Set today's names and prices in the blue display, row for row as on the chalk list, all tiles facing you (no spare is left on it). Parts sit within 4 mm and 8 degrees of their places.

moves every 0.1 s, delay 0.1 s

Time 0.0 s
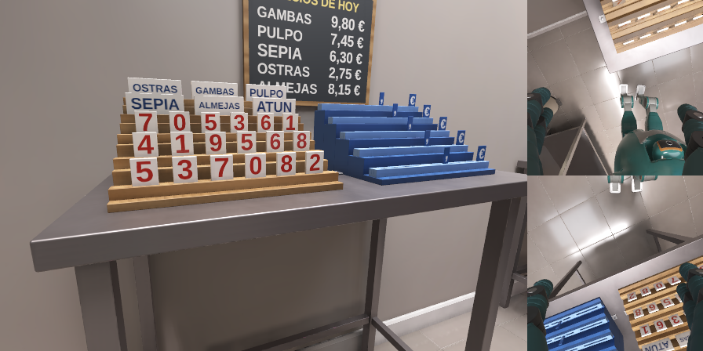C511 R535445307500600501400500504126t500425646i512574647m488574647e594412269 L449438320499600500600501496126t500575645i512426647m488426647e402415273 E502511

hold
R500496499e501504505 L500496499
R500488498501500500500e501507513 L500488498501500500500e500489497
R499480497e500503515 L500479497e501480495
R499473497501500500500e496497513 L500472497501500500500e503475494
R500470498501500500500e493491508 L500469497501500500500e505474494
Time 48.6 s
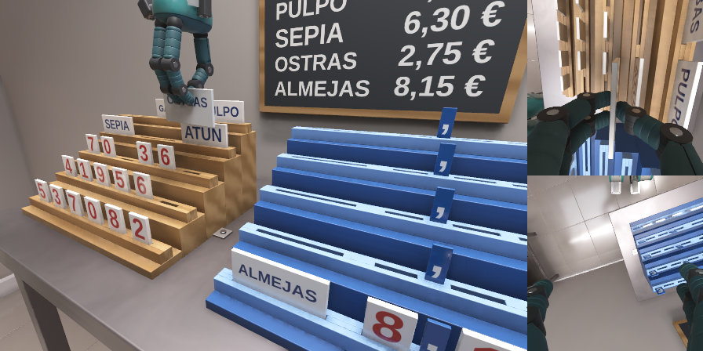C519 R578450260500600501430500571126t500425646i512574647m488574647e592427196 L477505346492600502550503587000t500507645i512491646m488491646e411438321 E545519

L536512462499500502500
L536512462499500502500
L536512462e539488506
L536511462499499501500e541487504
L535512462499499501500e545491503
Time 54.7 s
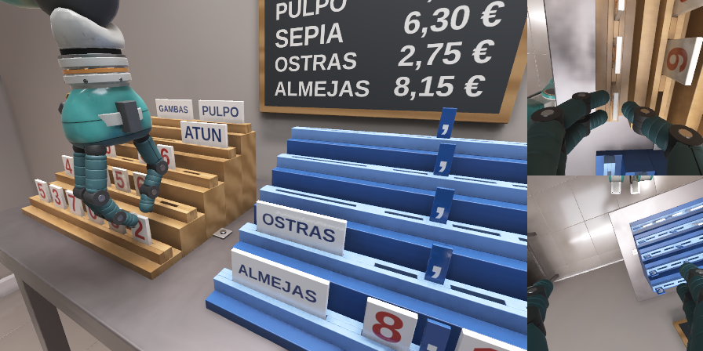C519 R578450261500600500430500571126t500425646i512574647m488574647e592427196 L459539324503600508550491586013t500516646i512486647m488485647e389452310 E545519

L500506500t500494500i500506500m500506500
Lt500494500i500506500m500506500
L500498500499500500500t500499500i500506500m500506500
L500489500497500501500t500489494i500510495m500509495
L501479501496500502500t500477486i500518490m500518490
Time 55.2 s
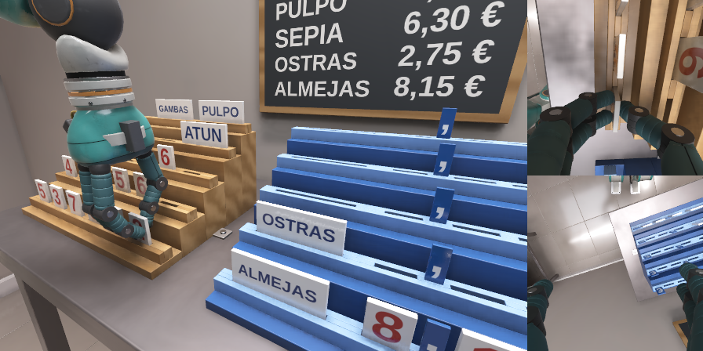C519 R578450261500600501430500571126t500425646i512574647m488574647e592427196 L459541324503600507550493586002t500511647i512492648m488492648e389452311 E545519

L501468500497500502500t500468479i500524485m500523486
L504461498t500470480
L519465493499500501500t500471481m500523487
L535474488498501501500
L546484485497501502500
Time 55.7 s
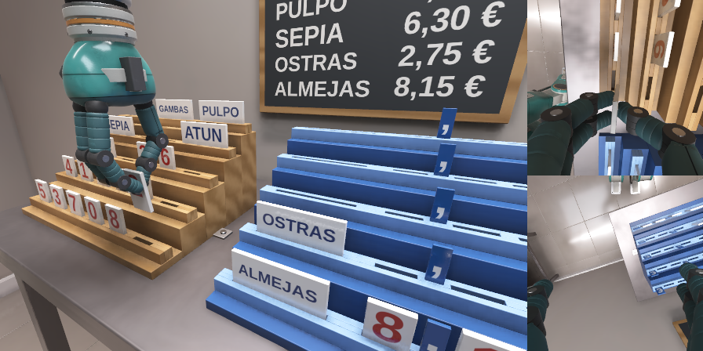C519 R578450261500600501430500571126t500425646i512574647m488574647e592427196 L467522322501600503550498586000t500508644i512493647m488493646e394448314 E545519

L550492483
L552496482498500501500
L551496482498499500500
L550495482498500500500
L551495482498500501500
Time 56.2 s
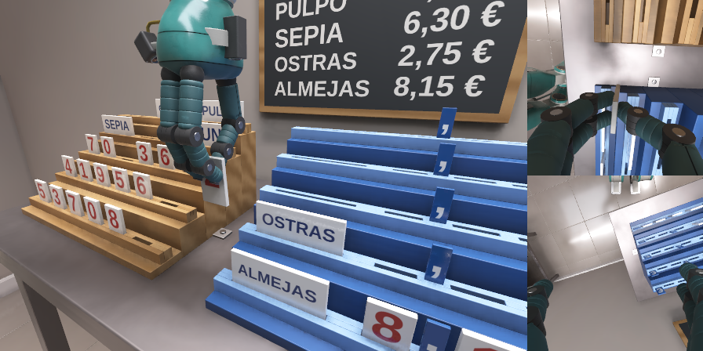C519 R578450261500600500430500571126t500425646i512574647m488574647e592427196 L492519313498600499550502587000t500508644i512493647m488493646e426437326 E545519

L551496483497500501500
L551496483
L551497483498500500500
L549498483498500500500
L541500485
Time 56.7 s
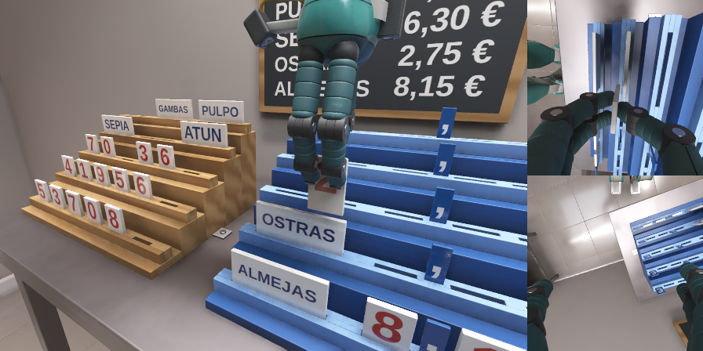C519 R578450261500600500430500571126t500425646i512574647m488574647e592427196 L523517303496600495550506586000t500508644i512493647m488493646e457435327 E545519

L530501489
L515501495
L504501499
L500500500
hold
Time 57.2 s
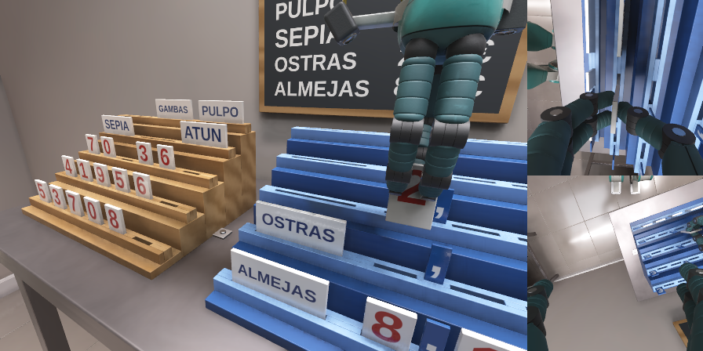C519 R578450261500600501430500571126t500425646i512574647m488574647e592427196 L531518299497600495550506586000t500508644i512493647m488493646e466436325 E545519

L500502500
L499514501499498501500
L498526501499497502500
L499527501e508509502
L500520500
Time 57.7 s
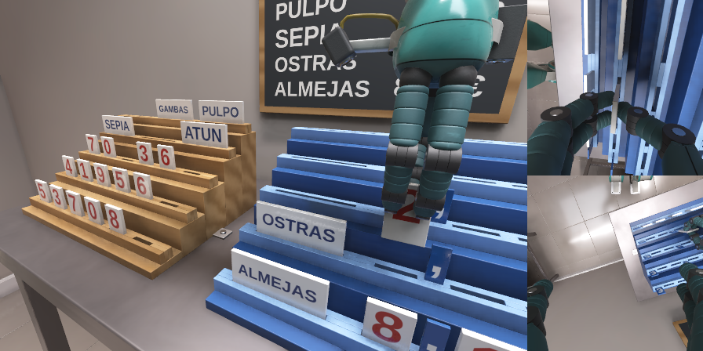C519 R578450261500600500430500571126t500425646i512574647m488574647e592427196 L530526300495600493547508588000t500508644i512493647m488493646e468439326 E545519

L500514500
L500511500t500472483i500525486
L500510500
L500510500
L500506500
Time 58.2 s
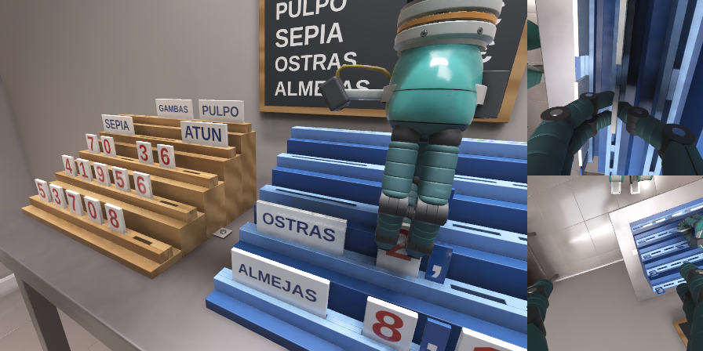C519 R578450261500600501430500571126t500425646i512574647m488574647e592427196 L530533300495600494548508588000t500508644i512493647m488493646e470442327 E545519

hold
hold
L500501500t500478488i500519490m500518491
Lt500492496i500507497m500506497
Lt500501500i500499500m500499500
Lt500502500i500498500m500498500
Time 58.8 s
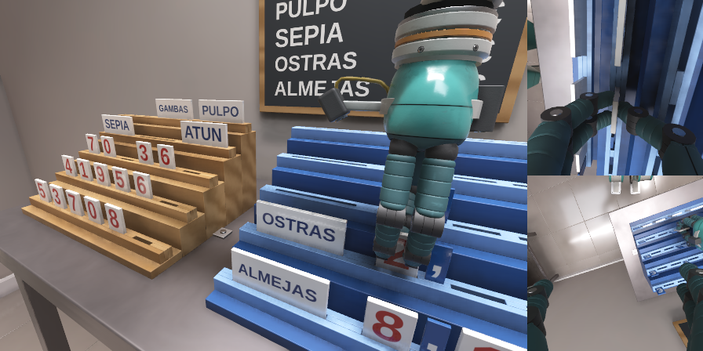C519 R578450261500600501430500571126t500425646i512574647m488574647e592427196 L530533300495600494548508588001t500509645i512492647m488491647e470442327 E545519

Lt500503500i500497500m500497500
Lt500504500i500496500m500496500
hold
L500498500t500502500i500496500m500497500
L500487500t500501500
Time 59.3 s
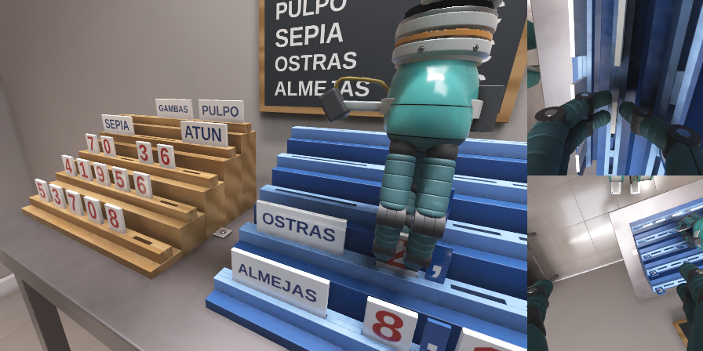C519 R578450261500600500430500571126t500425646i512574647m488574647e592427196 L530533300495600494548508588010t500514645i512487647m488487647e470442327 E545519

L498474501
L490467506t500501501m500499500
L481468512501500499500
L469478521502500499500
L459489527503500499500e451494504
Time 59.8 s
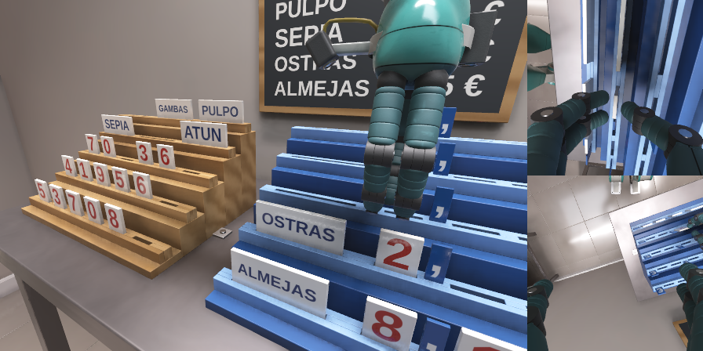C519 R578450261500600501430500571126t500425646i512574647m488574647e592427196 L522519305497600495548506588012t500515646i512486647m488486647e456436327 E545519

L455496530503500499500e447498502
L455497530502501499500e447503500
L455497530502501499500e447506497
L455498530502500499500
L456497531503500499500
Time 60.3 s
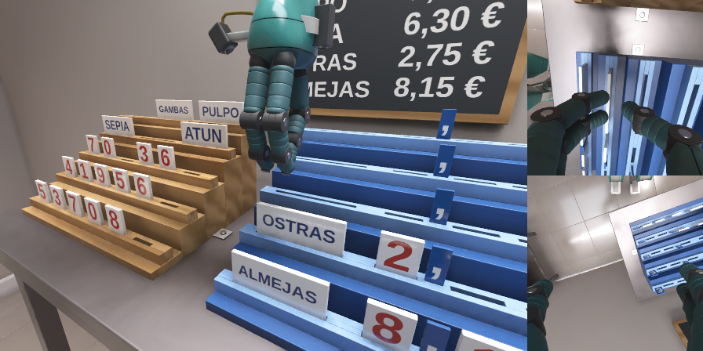C519 R578451261500600500430500571126t500425646i512574647m488574647e592427196 L500517320499600499548501588012t500515646i512486647m488486647e426438327 E545519

L456498530
L455497530502500500500
L455497530503500499500
L456497530503501499500
L455497530503501499500
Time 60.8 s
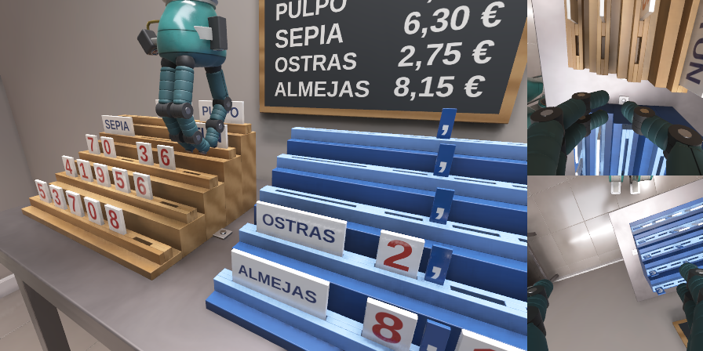C519 R578451261500600501430500571126t500425646i512574647m488574647e592427196 L476516337501600503549496587012t500515646i512486647m488486647e401446318 E545519

L456498530503500499500
L456497530503500499500
L456497530502500499500e476513481
L455497530502500499500
L455498530503501499500
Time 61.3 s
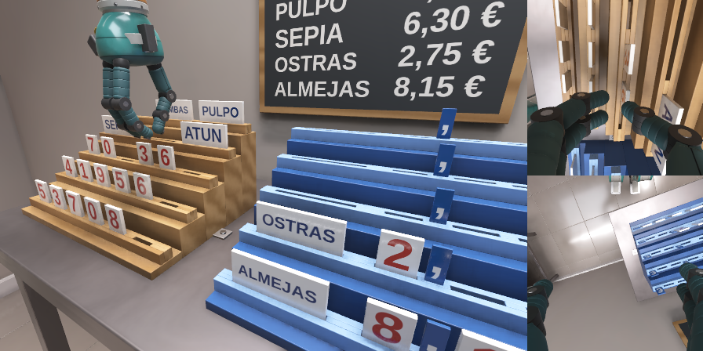C519 R578451261500600500430500571126t500425646i512574647m488574647e592427196 L449514355504600508549491587012t500515646i512486647m488486647e386452307 E545519

L456497530
L456497530503500499500e490508490
L456497530503500499500
L455497530503500499500
L456498529503500500500
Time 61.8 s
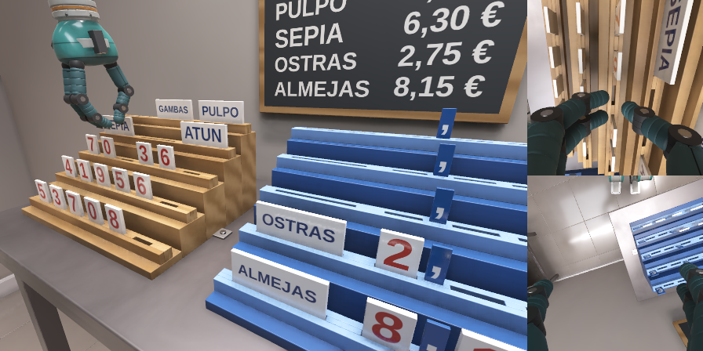C519 R578451261500600501430500571126t500425646i512574647m488574647e592427196 L424512371506599512549486586012t500515646i512486647m488486647e380455301 E545519

L464498524502500500500
L474498518
L486499510
hold
hold
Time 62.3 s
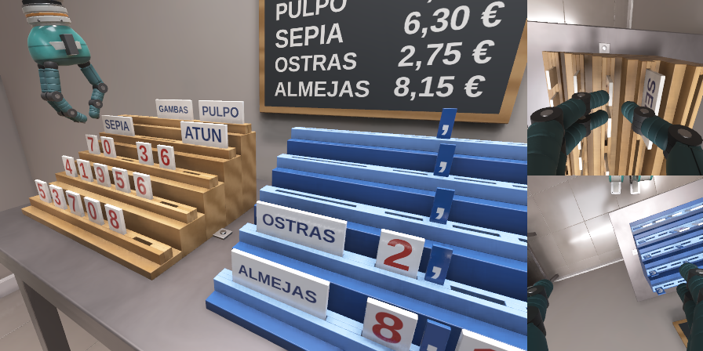C519 R578451261500600500430500571126t500425646i512574647m488574647e592427196 L412512379507599514549485586012t500515646i512486647m488486647e381454302 E545519

hold
L501515499e499504500
L500530499e499505500
L500531499
L500524499t500495500i500505500m500504500
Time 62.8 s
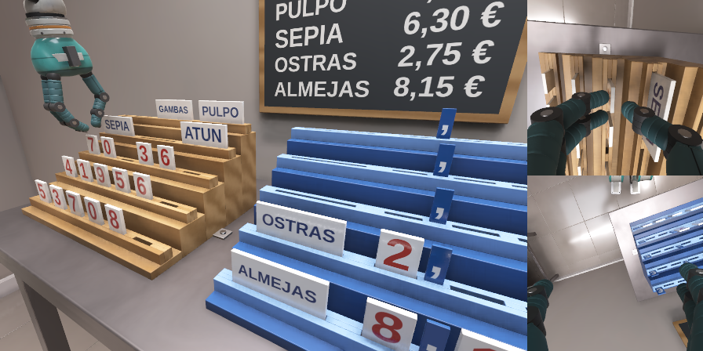C519 R578451261500600500430500571126t500425646i512574647m488574647e592427196 L412521379506599514549485586012t500515646i512486647m488486647e381455302 E545519

L500513499t500494500i500506500m500505500
L500505500t500494500m500505500
L499502500t500494500i500506500m500505500
L500499500499500501500t500499500i500501500m500505500
L500490501494500503500t500493497i500506498m500505498
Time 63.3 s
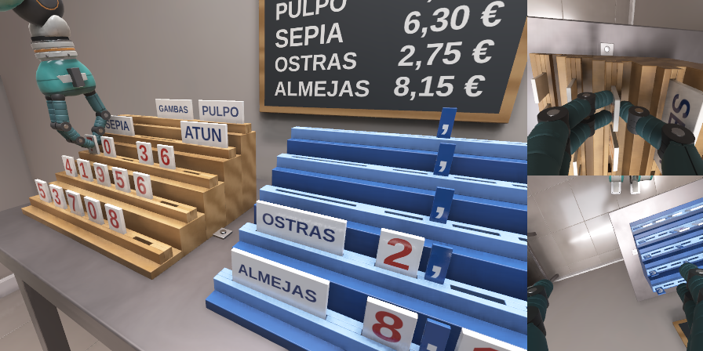C519 R578450261500600501430500571126t500425646i512574647m488574647e592427196 L412524379506599513549486586002t500510647i512491648m488490647e381455302 E545519

L501479502490500506500t500481489i500515492m500513493
L502467501492500504500t500471481i500523487m500521488
L504461497t500469480i500525486m500523487
L517468487499500501500
L532480478t500471481
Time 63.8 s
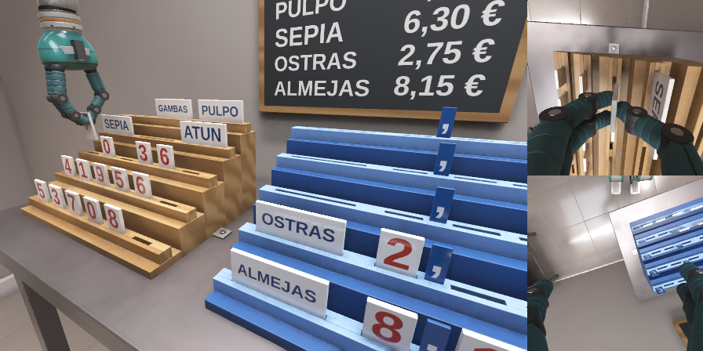C519 R578450261500600500430500571126t500425646i512574647m488574647e592427196 L415508377500600503550497587000t500507645i512492647m488492646e385452306 E545519

L541492474499500501500m500524487e499502500
L544500472e501502502
L545503471498500500500e504499504
L544505470
L545503471
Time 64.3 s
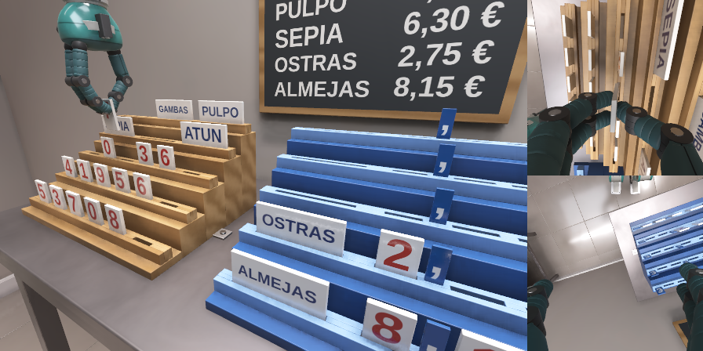C519 R578451261500600500430500571126t500425646i512574647m488574647e592427196 L436507363499600502550499587000t500507645i512492647m488492646e387452308 E545519

L545503471499501500500
L544504470498500500500
L544504471498500500500
L544503471
L545503471499500500500
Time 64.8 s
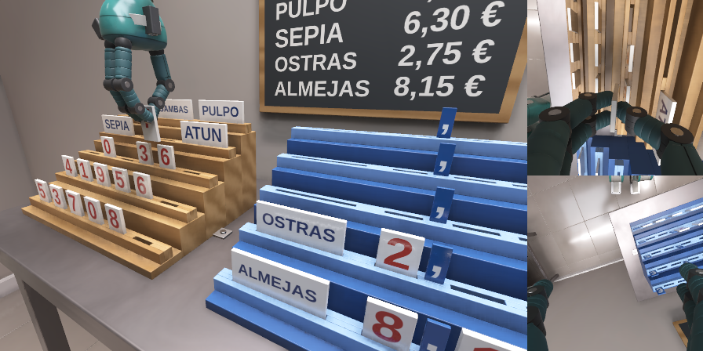C519 R578450261500600500430500571126t500425646i512574647m488574647e592427196 L463509345498600500550501587000t500507645i512492647m488492646e396447315 E545519

L545503471499500500500e531487517
L545504470498500500500e535484516
L545503471e538484515
L544503471499500500500e541486514
L544504471499500500500e544487512
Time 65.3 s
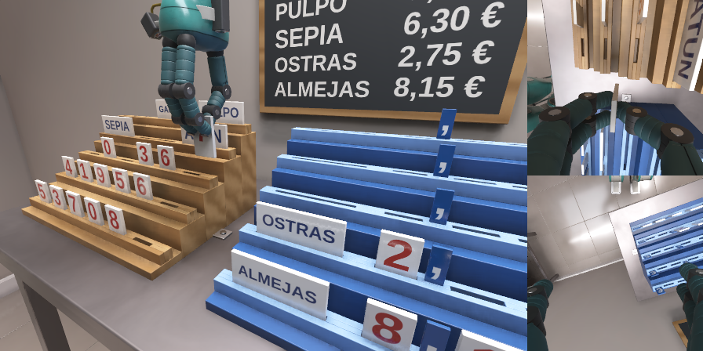C519 R578451261500600500430500571126t500425646i512574647m488574647e592428196 L486511331498600498550503587000t500507645i512492647m488492646e416439324 E545519

L545503471
L545503471499500500500
L544504470498500500500
L544503471
L545503471499500500500e552493497
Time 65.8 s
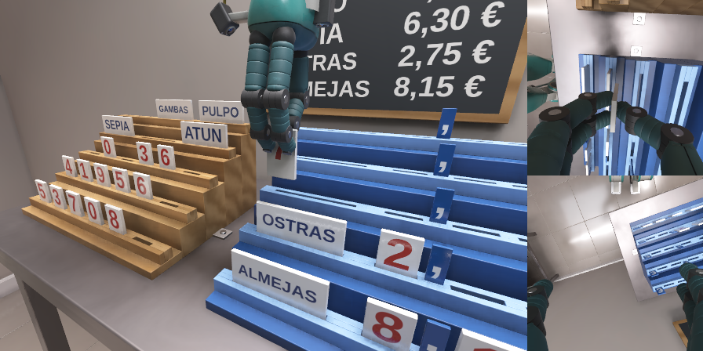C519 R578451261500600500430500571126t500425646i512574647m488574647e592427196 L513513313497600496550505586000t500507645i512492647m488492646e443434327 E545519

L545504471499500500500e552494494
L545503471499500500500e551498491
L544505471e550502490
L543505472499500499500t500472482i500525486e546503487
L535509477e539506488
